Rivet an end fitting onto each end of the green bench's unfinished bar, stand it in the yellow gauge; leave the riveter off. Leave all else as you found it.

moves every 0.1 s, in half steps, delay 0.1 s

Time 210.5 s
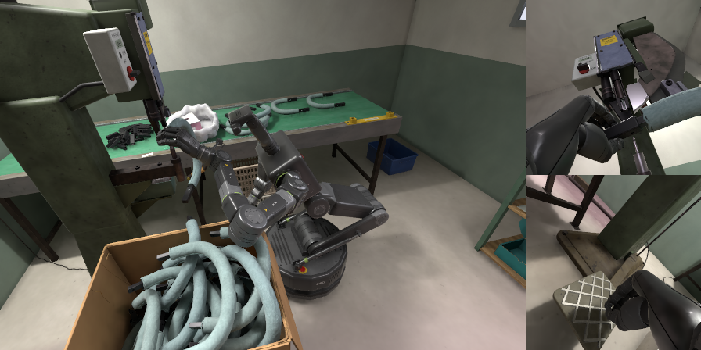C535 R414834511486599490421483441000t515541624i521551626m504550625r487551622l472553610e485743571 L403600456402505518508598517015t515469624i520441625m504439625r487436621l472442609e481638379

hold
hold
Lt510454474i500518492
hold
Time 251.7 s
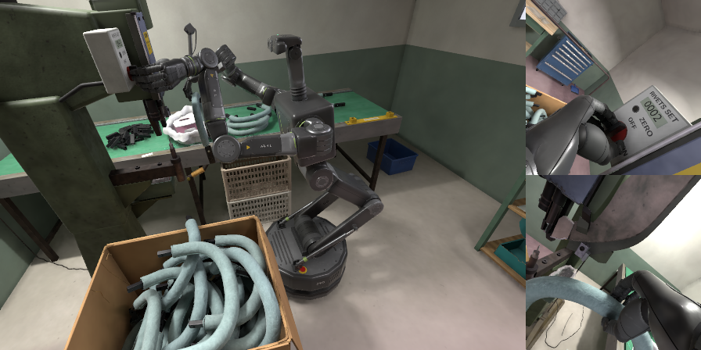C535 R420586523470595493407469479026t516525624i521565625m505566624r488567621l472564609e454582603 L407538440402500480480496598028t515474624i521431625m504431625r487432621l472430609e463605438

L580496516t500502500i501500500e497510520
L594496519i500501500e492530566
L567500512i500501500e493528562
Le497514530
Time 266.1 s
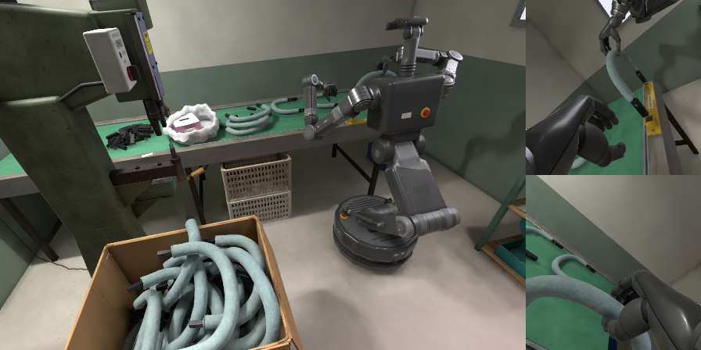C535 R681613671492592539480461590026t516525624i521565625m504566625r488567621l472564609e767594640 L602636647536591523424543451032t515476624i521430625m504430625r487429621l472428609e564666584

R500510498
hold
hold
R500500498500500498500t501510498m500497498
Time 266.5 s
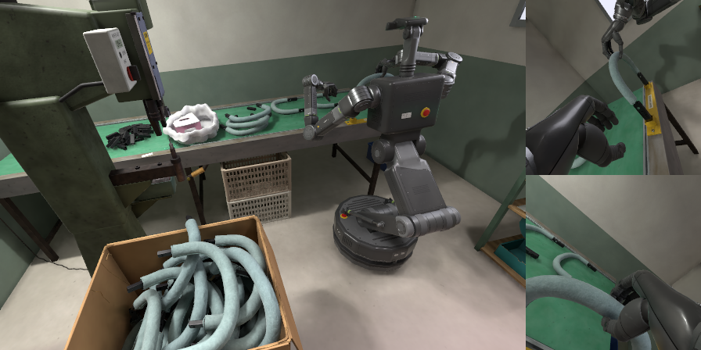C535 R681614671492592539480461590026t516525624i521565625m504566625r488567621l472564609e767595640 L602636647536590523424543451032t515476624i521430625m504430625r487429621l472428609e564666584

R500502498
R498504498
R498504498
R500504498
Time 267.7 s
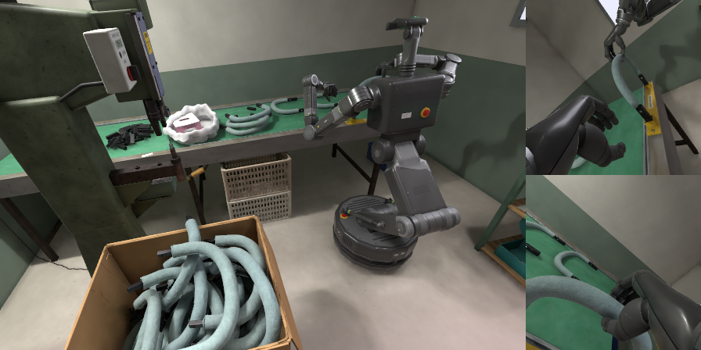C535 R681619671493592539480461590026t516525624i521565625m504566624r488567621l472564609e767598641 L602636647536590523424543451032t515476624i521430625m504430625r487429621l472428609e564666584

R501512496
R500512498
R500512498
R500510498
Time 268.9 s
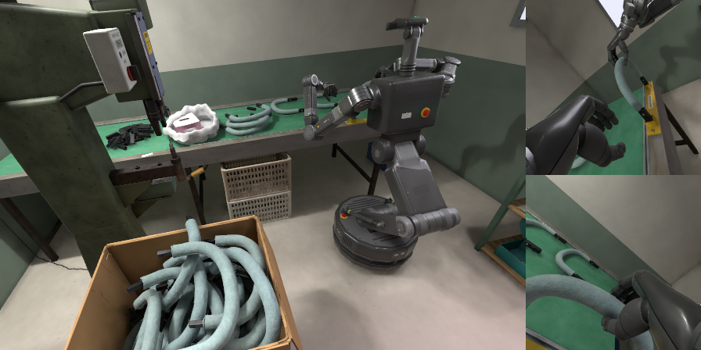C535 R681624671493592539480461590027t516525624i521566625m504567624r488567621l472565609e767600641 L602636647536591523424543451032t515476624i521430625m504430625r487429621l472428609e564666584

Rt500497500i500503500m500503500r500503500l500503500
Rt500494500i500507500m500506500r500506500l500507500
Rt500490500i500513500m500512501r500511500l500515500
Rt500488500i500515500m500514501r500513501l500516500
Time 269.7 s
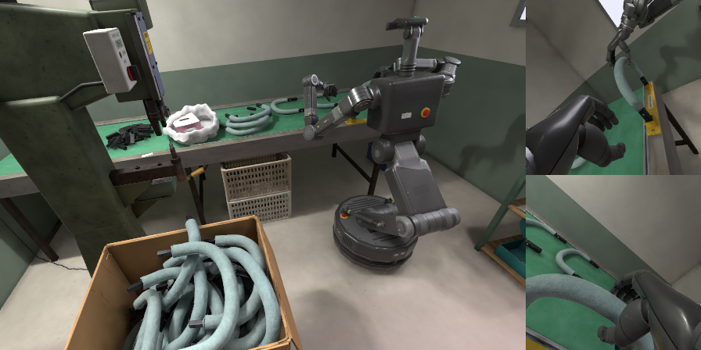C535 R681624671493592539480461590060t515509624i521584625m504584625r488585621l472587609e767600641 L602636647536590523424543451032t515476624i521430625m504430625r487429621l472428609e564666584

Rm500501500
R501494496
R501484492
R502472486
R505460483
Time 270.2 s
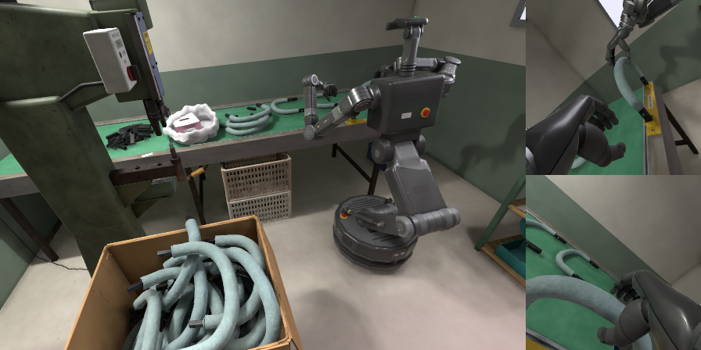C535 R681621669493592539480461590061t515509624i521584625m504585625r488585621l472587609e767599641 L602636647536591523424543451032t515476624i521430625m504430625r487429621l472428609e564666584

R505450479e499468496
R504440474e497460495
R505428468e493454495
R505418464e493450493 Le500498502
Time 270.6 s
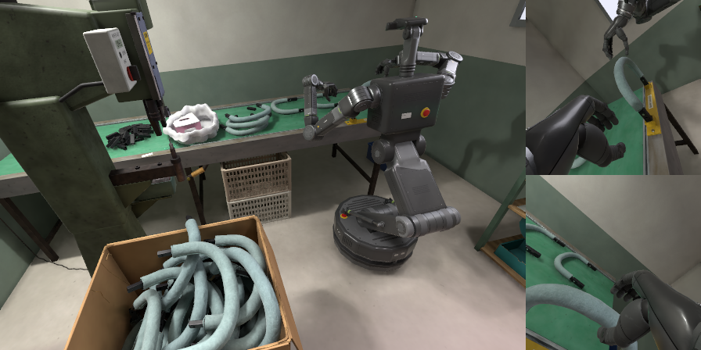C535 R682610665493592539480460590061t515509624i521584625m504585625r488585621l472587609e766591640 L602636647536590523424543451032t515476624i521430625m504430625r487429621l472428609e564666584

R507418465
R506444475
hold
hold
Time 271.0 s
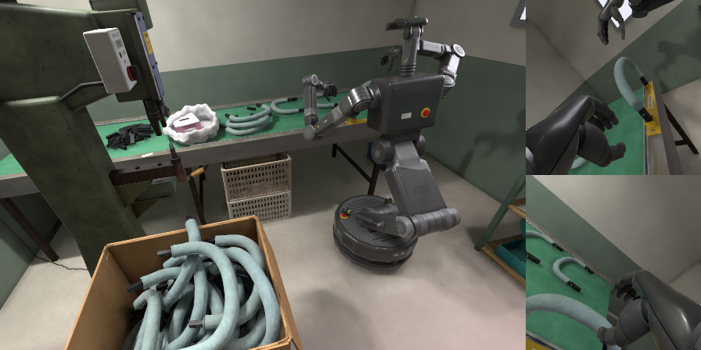C535 R683599660493592539480461590061t515509624i521584625m504585625r488585621l472587609e765585639 L602636647536590523424543451032t515476624i521430625m504430625r487429621l472428609e564666584

hold
R500498498
hold
hold
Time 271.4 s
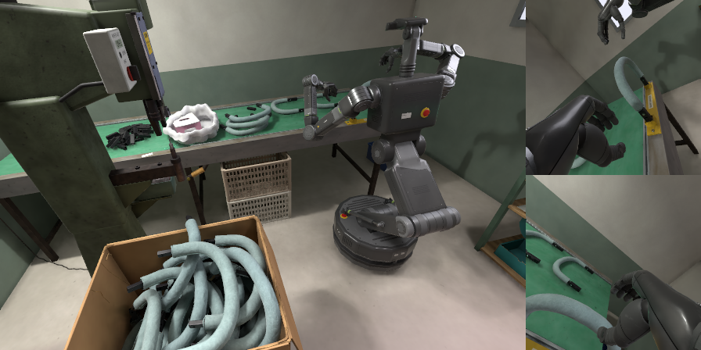C535 R683599660493592539480461590061t515509624i521584625m504585625r488585621l472587609e765585639 L602636647536590523424543451032t515476624i521430625m504430625r487429621l472428609e564666584

hold
hold
hold
hold
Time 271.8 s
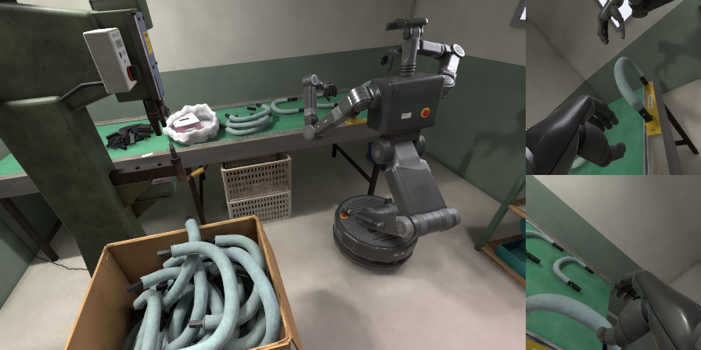C535 R683599660493592539480461590061t515509624i521584625m504585625r488585621l472587609e765585639 L602636647536590523424543451032t515476624i521430625m504430625r487429621l472428609e564666584

hold
hold
hold
hold
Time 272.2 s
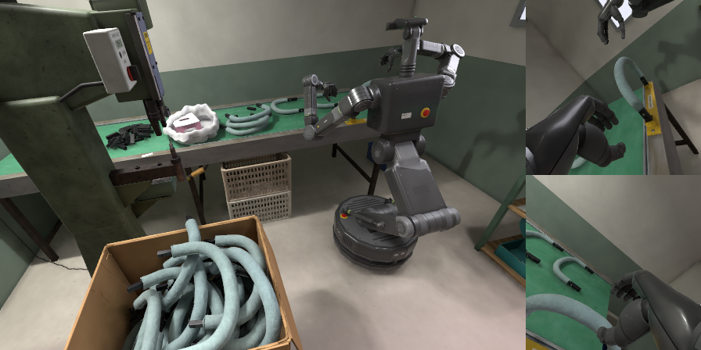C535 R683599660493592539480461590061t515509624i521584625m504585625r488585621l472587609e765585639 L602636647536590523424543451032t515476624i521430625m504430625r487429621l472428609e564666584

done
